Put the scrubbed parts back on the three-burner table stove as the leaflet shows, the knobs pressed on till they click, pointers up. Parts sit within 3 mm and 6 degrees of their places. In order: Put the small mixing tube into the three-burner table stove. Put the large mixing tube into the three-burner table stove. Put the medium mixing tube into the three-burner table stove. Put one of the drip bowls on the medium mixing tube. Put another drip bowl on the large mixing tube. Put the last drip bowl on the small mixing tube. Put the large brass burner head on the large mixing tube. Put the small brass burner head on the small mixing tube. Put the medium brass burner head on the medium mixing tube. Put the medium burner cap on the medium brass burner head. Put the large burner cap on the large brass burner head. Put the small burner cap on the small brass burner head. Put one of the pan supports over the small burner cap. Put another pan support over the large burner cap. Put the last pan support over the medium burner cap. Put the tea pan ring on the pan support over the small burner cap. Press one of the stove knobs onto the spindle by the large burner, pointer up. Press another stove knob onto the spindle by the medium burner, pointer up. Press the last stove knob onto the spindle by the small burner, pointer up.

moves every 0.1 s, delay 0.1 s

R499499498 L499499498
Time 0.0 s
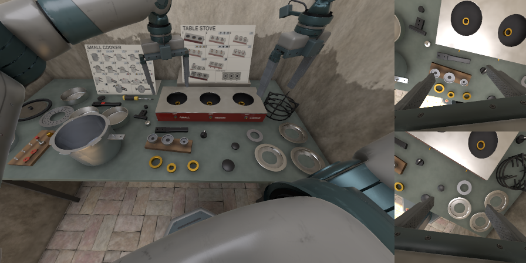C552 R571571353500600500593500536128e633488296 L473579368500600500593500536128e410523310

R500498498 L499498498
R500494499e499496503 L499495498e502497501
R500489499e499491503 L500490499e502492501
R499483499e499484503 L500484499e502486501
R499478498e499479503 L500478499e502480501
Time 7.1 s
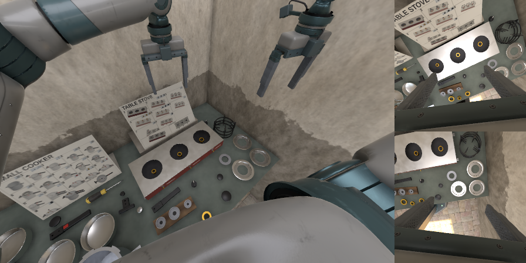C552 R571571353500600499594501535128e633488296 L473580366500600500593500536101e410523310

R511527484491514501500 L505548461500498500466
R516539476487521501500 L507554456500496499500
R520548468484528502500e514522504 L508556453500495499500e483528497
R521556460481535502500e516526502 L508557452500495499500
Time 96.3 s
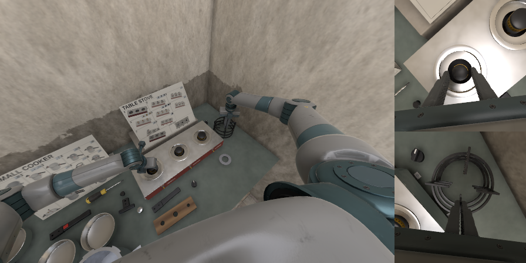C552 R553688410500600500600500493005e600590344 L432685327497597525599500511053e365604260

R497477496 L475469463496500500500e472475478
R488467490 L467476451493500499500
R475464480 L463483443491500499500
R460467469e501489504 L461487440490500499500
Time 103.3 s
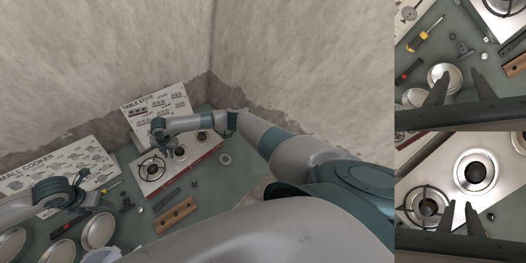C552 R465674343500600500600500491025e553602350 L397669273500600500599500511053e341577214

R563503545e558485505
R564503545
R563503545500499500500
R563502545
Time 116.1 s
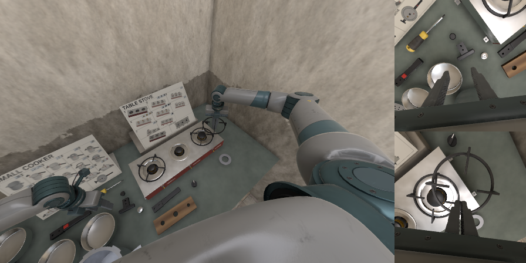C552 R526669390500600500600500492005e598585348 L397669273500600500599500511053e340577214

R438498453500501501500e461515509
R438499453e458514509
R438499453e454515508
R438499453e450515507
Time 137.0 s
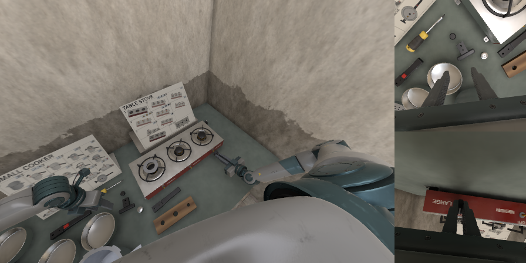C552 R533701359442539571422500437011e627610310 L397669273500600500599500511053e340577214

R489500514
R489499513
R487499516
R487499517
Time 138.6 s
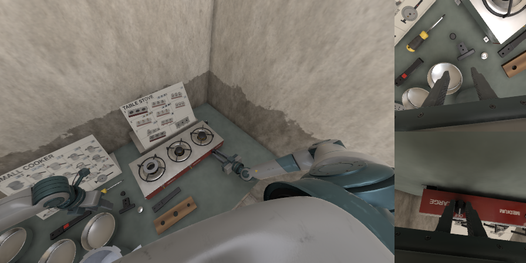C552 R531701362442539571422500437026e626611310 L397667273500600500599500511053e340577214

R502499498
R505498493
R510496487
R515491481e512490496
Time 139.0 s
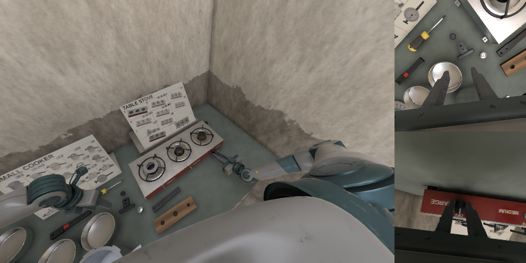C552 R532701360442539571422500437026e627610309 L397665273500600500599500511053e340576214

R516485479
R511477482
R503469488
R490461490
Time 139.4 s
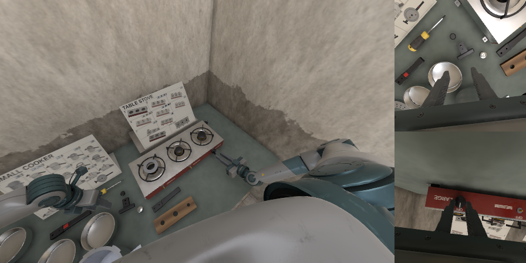C552 R536695355442539572422500437026e632605308 L397665273500600500599500511053e340576214

R479455490
R468453487
R462454485e495498509
R458455483e489504511
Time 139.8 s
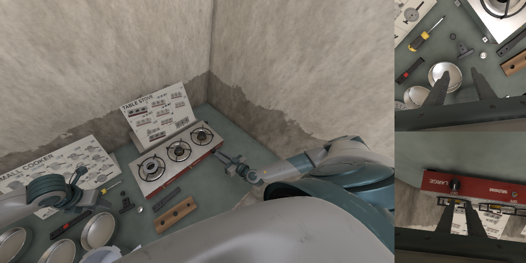C552 R528681351442539572422500437026e633602309 L397665273500600500599500511053e340576214

R457458483
R463464485
R470472488
R481482491
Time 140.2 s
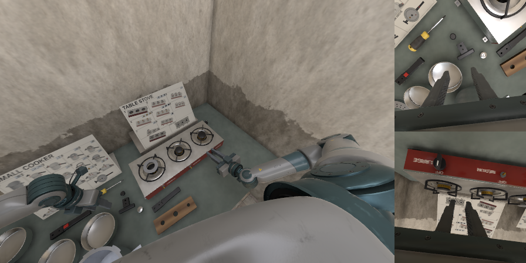C552 R516670347442539572422500437026e630604312 L397665273500600500599500511053e340576214

R490490495
hold
hold
hold
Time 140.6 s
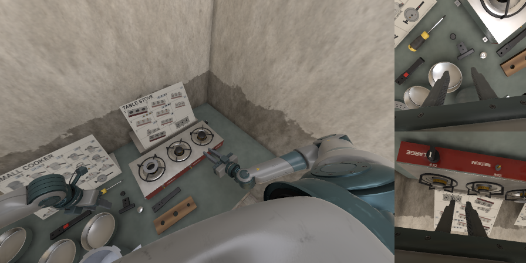C552 R514667346442539572422500437026e628605313 L397665273500600500599500511053e340576214

hold
hold
R500499499
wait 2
B499498504
B497492515
B495484531
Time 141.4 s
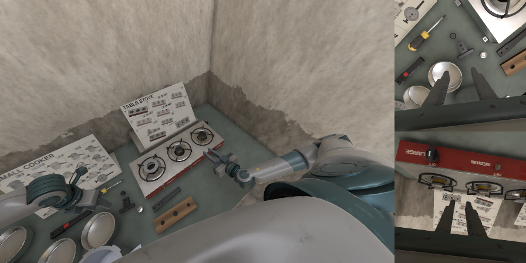C552 R514667346442539571422500437026e629606313 L397665273500600500599500511053e341576214

B493476546
B492469558
B491464566
B490462570
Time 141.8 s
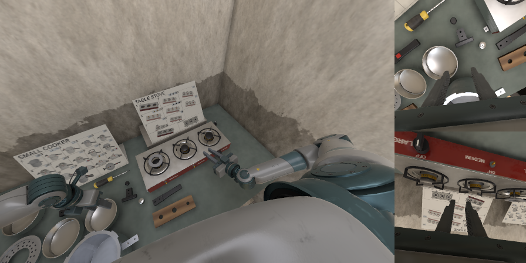C552 R514667346442539572422500437026e629605313 L397665273500600500599500511053e340576214

B490463570
B491466565
B492471556
L499500500 B493478544
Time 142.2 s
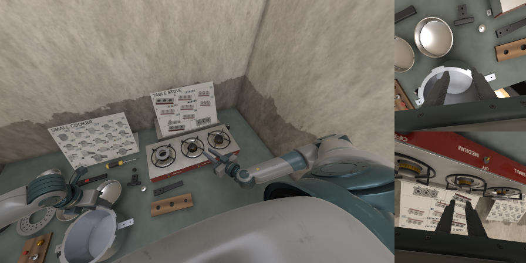C552 R513667346442539572422500437026e627606313 L396665273500600500599500511053e339576214

B496486529
B498494513
hold
hold
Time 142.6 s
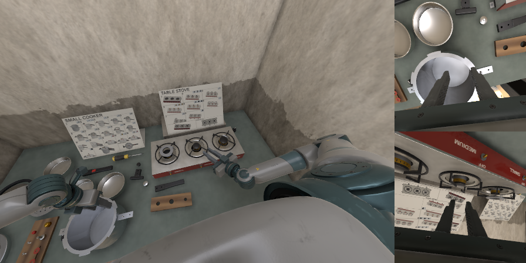C552 R513667346442539571422500437026e628606313 L396665273500600500599500511053e339576214

hold
hold
hold
hold
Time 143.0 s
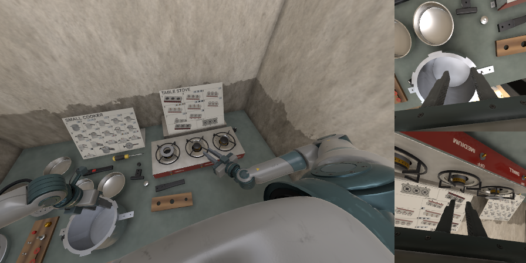C552 R513667346442539572422500437026e628606313 L397665273500600500599500511053e340576214

hold
hold
L488500494499500500475
L474500489498499500500
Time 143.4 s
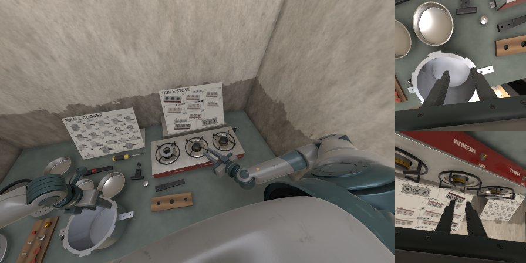C552 R513667346442539571422500437026e628606313 L397665273500600500599500511053e340576214

L457500482495496500500
L445501476491494499500
L438501473488492498500
L435501471486491498500
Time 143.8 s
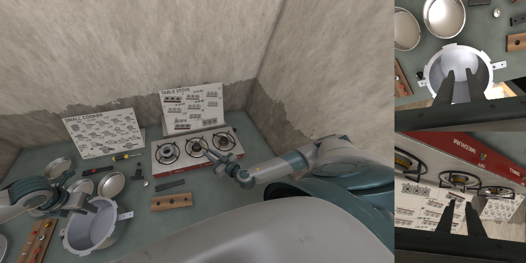C552 R513667346442539571422500437026e628606313 L381666267501600492599500516028e339570204

L435500471485490497500
L435500471485490497500
L435500471485490497500
L436502471485490496500
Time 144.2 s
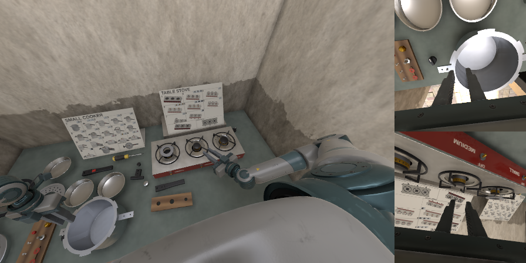C552 R513667346442539571422500437026e628606313 L363666259506597479597499525028e339566199

L438508471485490496500
L442516473485490496500e499506516
L453531477485490495500e500517528
L465545483486490495500e502528539
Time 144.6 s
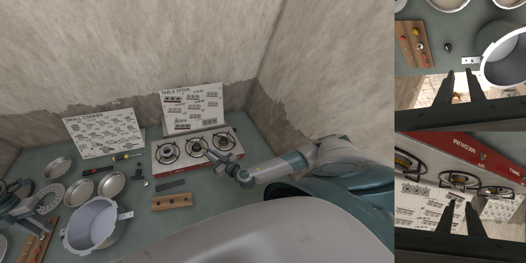C552 R513667346442539571422500437026e628605313 L344669250515592464594499535028e339566199

L480557488487491496500e506540544
L491562492489493497500e509545546
L498558495492495498500
L501549497
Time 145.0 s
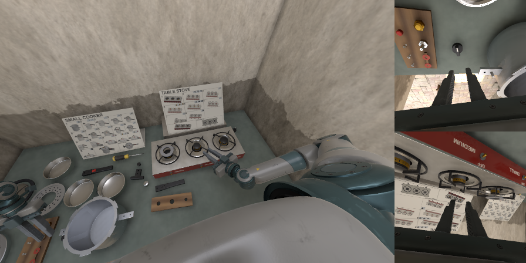C552 R514667346442539571422500437026e629605313 L337689247525585453589499545028e341579214

L502532498
hold
hold
hold
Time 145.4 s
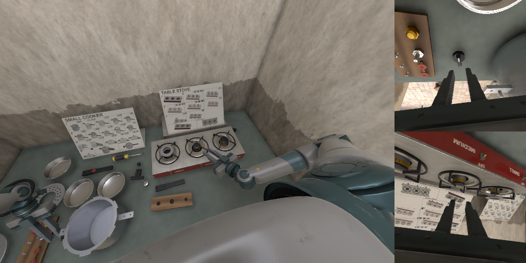C552 R514667346442539572422500437026e628605313 L337697246525584452589500546028e343584218

hold
hold
R511500512499503499524 L501511498
R521501524497508498500 L502521497500501500500
R533502538493518496500 L502528497
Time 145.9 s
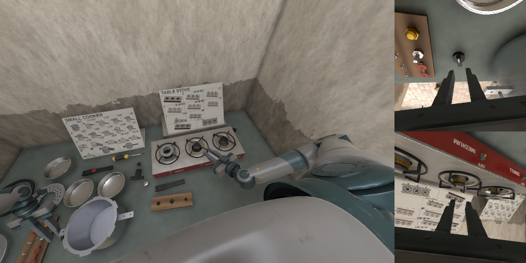C552 R515667347443539572421500438043e629604313 L337698246525584452589500546028e343586219

R541504545489529494500 L502527498
R543505544484536493500 L501520499
R542505540482540493500 L501513499
R541505535480542494500e469509525
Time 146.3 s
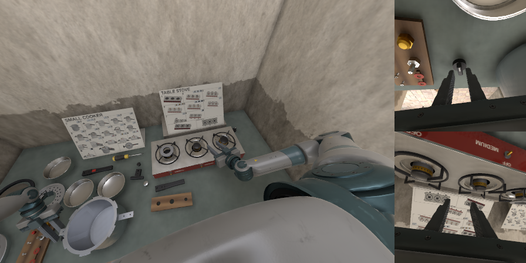C552 R526668361468551580407499463050e626604317 L338706246525584451589500545028e345591222

R539505532479543496500 L501502499500500501472
R539505530479543499500 L501500499
R538504529479543501500
R536503528480543504500 L501499499500500500500
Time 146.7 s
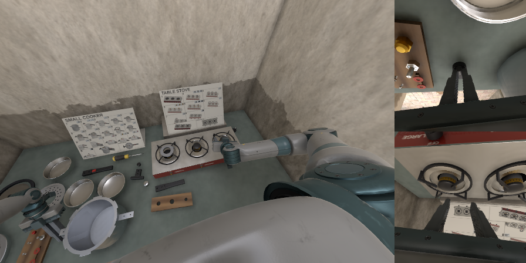C552 R538671372505569573400499508050e617606324 L338708245525584451589500545011e346592222

R534503527480543506500
R533503526481543509500
R531503526482543511500 L501495499
R530502527484543513500 L501483499
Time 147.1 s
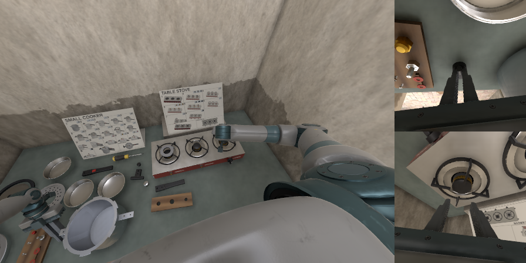C552 R549672381529583548414499552050e612606329 L338708245525584451589500545011e346592222

R528502527486543514500 L501467500
R528502527488543516500 L501448500501500501500
R527501528490542517500 L501435501503500501500
R526502529492542519500 L502428503505501502500
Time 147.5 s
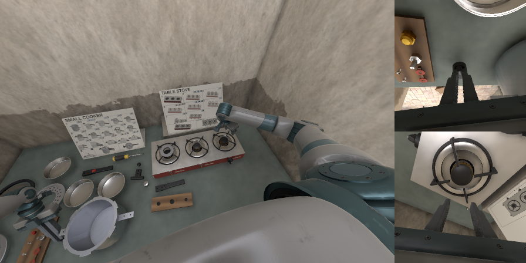C552 R558673390531593519447500585050e609605331 L338698245524584452589501545011e342583215

R524502531494542520500 L504428510507501503500
R523504532497542520500 L509441526509501504500e492466482
R523506533499542520500 L516457544511501505500
R522510534501542520500 L522476560513502505500
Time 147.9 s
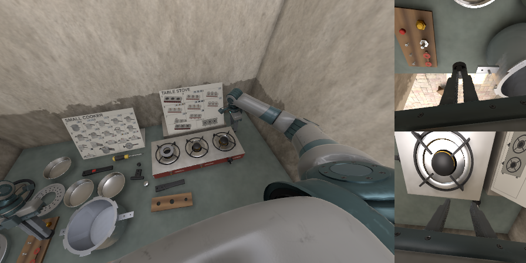C552 R565674400515599502490500600050e608605333 L339677250520589459590501544011e339571207

R522514535503542520500 L524489569515502506500
R521518535506543519500 L526498573516502507500
R520522534508542518500 L529502574516502507500
R519533531510541517500 L534503572516502507500
